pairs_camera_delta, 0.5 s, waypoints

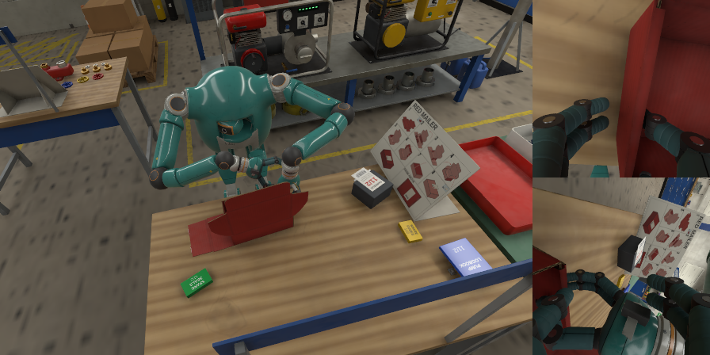R 62 -12 1177, 94 23 24, 31 -87 -38, 82, tips 0 -63 144, 12 36 146, -12 36 146. L 84 93 1208, -3 72 70, -93 24 -29, 28, tips 0 24 145, 12 -21 146, -12 -21 146. Base. Camera 1812, -8 -67 -73

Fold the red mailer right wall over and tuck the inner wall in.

R: position x=-116 y=+23 z=-27 rotation rx=+9.6 ry=+2.9 rz=+3.2 grip=-24 thumb thumb_x=+0 thumb_y=+24 thumb_z=+2 index index_x=+0 index_y=+1 index_z=+0 middle middle_x=+0 middle_y=+0 middle_z=+0 | L: position x=-20 y=-52 z=-41 rotation rx=+1.1 ry=-8.7 rz=-7.1 grip=-1 thumb thumb_x=+0 thumb_y=-1 thumb_z=-1 index index_x=+0 index_y=+0 index_z=+0 middle middle_x=+0 middle_y=+0 middle_z=+0 | base forward=+0 left=+0 turn_left=+0.0
